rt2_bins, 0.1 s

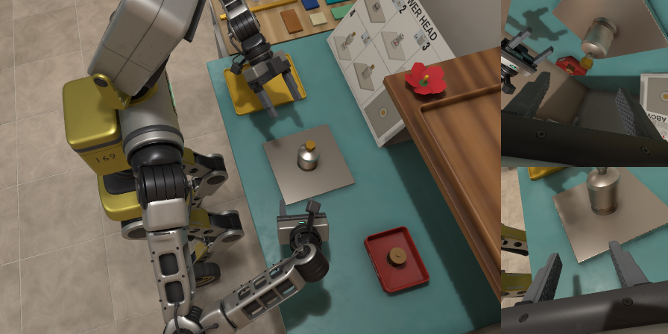R 333 -266 83, 16 80 -57, 98 -20 0, 60. L 371 -39 181, 26 -74 -62, 83 50 -26, 83. Base. Camera 173 -593 1034, 7 43 -90, 96 -27 -5

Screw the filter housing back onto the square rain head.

0 128 128 128 128 128 128 115 128 128 128 127 129 128 63 128 128 128
